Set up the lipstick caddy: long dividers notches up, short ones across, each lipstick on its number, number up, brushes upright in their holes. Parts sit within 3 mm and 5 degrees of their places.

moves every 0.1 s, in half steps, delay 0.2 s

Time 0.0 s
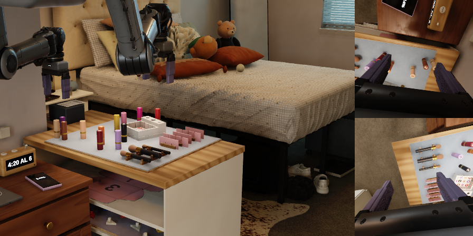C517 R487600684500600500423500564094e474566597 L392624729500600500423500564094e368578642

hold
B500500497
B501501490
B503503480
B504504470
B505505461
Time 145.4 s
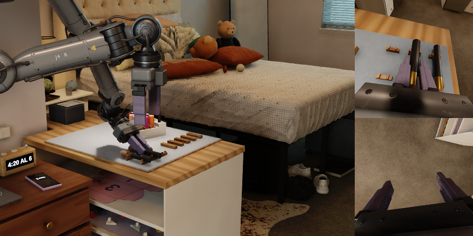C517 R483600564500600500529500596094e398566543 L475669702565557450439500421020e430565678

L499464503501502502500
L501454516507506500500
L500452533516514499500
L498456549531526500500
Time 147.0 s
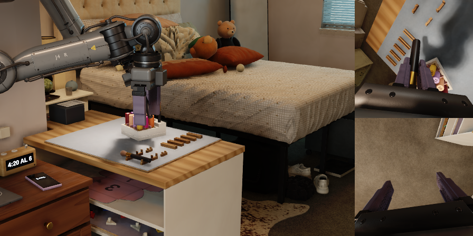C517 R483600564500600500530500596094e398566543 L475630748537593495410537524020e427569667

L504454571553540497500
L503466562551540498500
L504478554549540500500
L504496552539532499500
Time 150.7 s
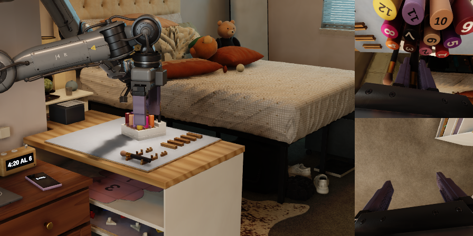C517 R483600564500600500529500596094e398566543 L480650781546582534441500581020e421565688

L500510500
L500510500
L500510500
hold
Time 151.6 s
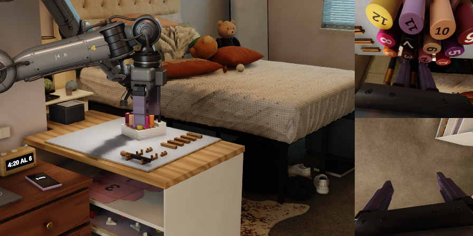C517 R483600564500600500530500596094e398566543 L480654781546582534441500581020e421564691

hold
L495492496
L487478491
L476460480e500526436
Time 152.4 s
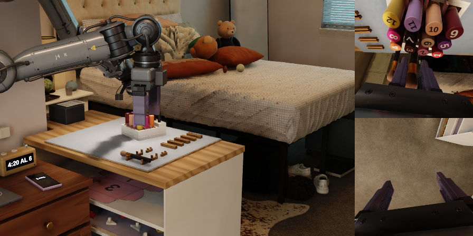C517 R483600564500600500530500596094e398566543 L473643775546582534441500581028e420571672

L480484442479482501500
L490498454469470500500
L492508453460462500500
L494514445453458501500
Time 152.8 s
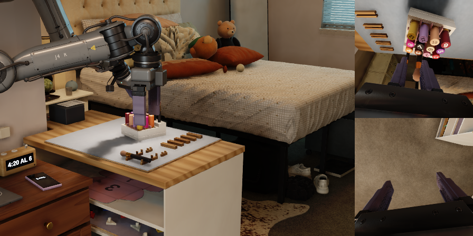C517 R483600564500600500530500596094e398566543 L467636761543585530433508574031e420573658

L495518439453456501500
L496524429453456501500
L498528418452456502500
L498530418453456501500
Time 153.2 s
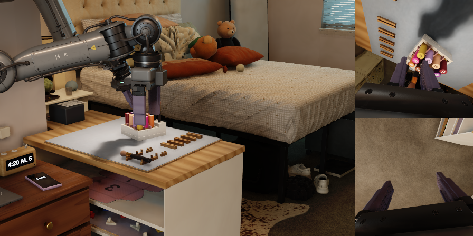C517 R483600564500600500529500596094e398566543 L465639748536593512414528542031e423571655

L498530418453456501500
L500530417453458501500
L500528417453458501500
L503526418453458501500
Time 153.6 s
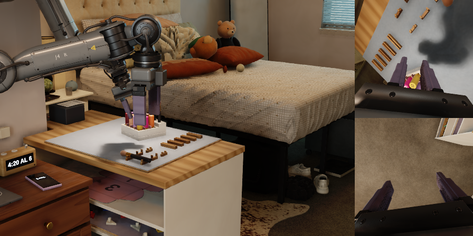C517 R483600564500600500530500596094e398566543 L465646730535593490406535499031e426570651

L503526418454456503500
L502526421454456503500
L501526419453458501500
L502524425455460500500
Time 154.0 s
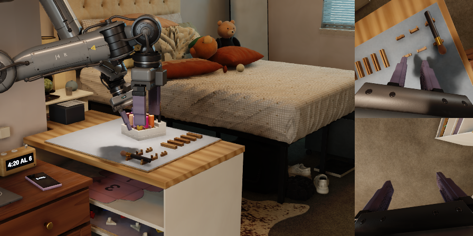C517 R483600564500600500529500596094e398566543 L465652712541586471414527457031e431567648

L505522429458462501500
L504518443466468502500
L500512460475478502500
L499506479486488500500
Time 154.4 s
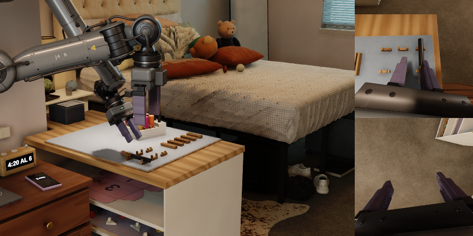C517 R483600564500600500529500596094e398566543 L466657695552574458431507428031e436565647

L500502493
hold
hold
L498504501
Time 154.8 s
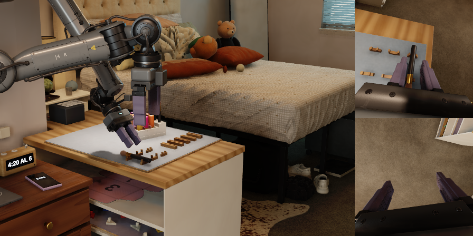C517 R483600564500600500530500596094e398566543 L466658691556570456438500422031e436564648

L498516501
L501528502501498502500
L501536502
L500538500
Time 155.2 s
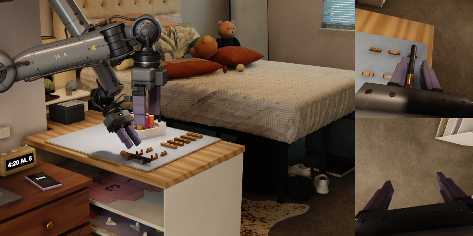C517 R483600564500600500530500596094e398566543 L466661691555571456438500422031e437564650

L498534501
L498526501500500500477
L498514501
hold
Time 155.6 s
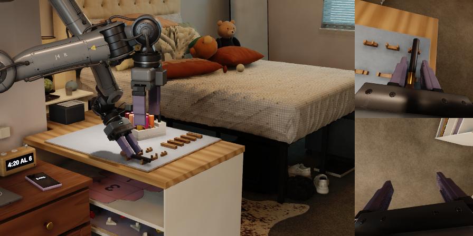C517 R483600564500600500529500596094e398566543 L466668692555571456438500421031e436565656

hold
L502500499
hold
L500498500
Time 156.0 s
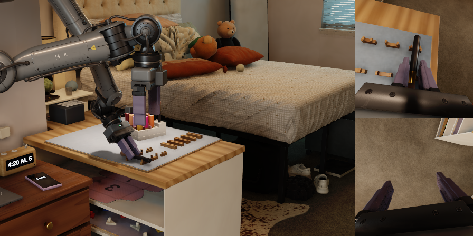C517 R483600564500600500530500596094e398566543 L466669692555571456438500421015e436565656

L500482500
L499460503
L501438521
L501426539503502501500
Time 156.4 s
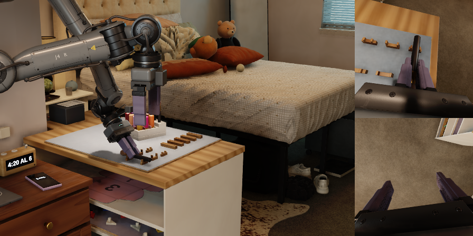C517 R483600564500600500529500596094e398566543 L466667692555571456438500421015e436564653

L502436551514512500500
L500454552528524499500
L499468555541532498500
L499474562548538498500
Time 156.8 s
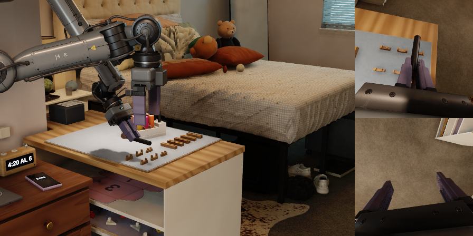C517 R483600564500600500529500596094e398566543 L466653700552575459433506426015e434566648

L500470575551542498500
L501466592554542499500
L502464600553540497500
L502462600551540498500
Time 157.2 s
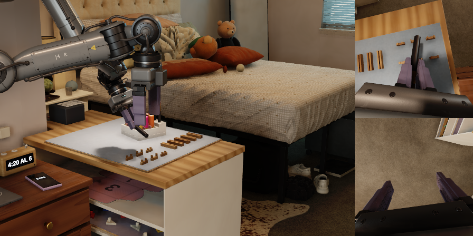C517 R483600564500600500530500596094e398566543 L466646716543587474415529455015e430568648

L504460599552540500500
L504460599554540499500
L504460599553542497500
L504458599553542497500
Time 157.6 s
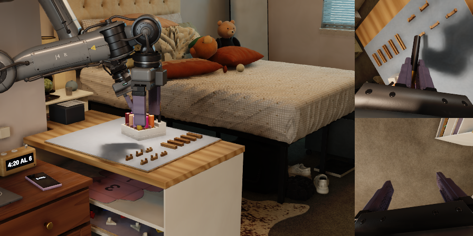C517 R483600564500600500529500596094e398566543 L467637738539592498408539498015e428569653

L505456598551540498500
L507458597552540500500e511494533
L506464588554540499500e514492529
L506470577553542497500
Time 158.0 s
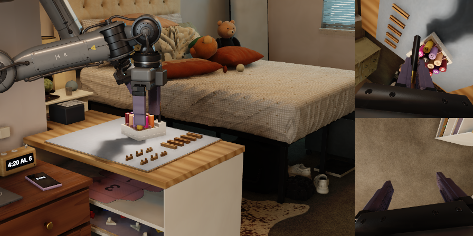C517 R483600564500600500530500596094e398566543 L468628760543588521415532542015e429569661

L505480561553542497500
L506492551548538498500
L505518553532526499500
L502542560516512499500
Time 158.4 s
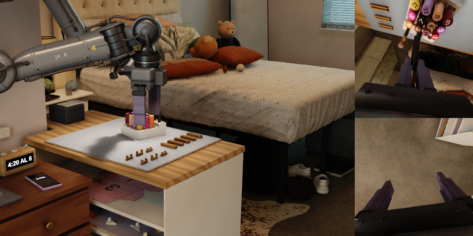C517 R483600564500600500529500596094e398566543 L470622776554575539434508575015e429568667

L501562547
L501576523
L499570506
L497552499
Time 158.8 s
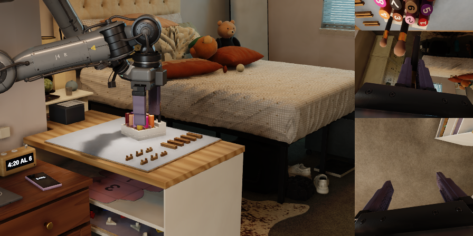C517 R483600564500600500529500596094e398566543 L470633787558570542441500581015e423567680

L497526499
hold
hold
hold
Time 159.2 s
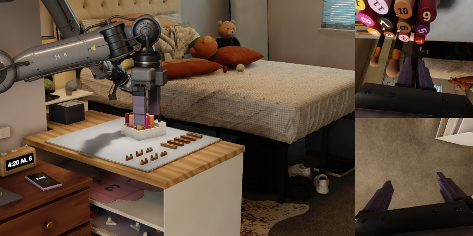C517 R483600564500600500530500596094e398566543 L470642787557570542441500581015e421567684

L502502499
L504502502
L508500505
L510500508
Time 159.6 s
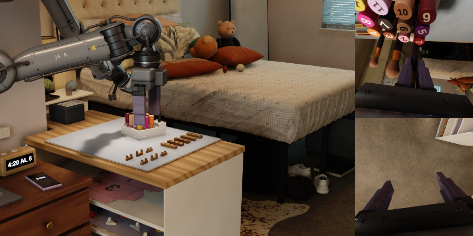C517 R483600564500600500529500596094e398566543 L470642787557570542441500581015e421567684

L510500508
L509500506
L509502504
L505506504
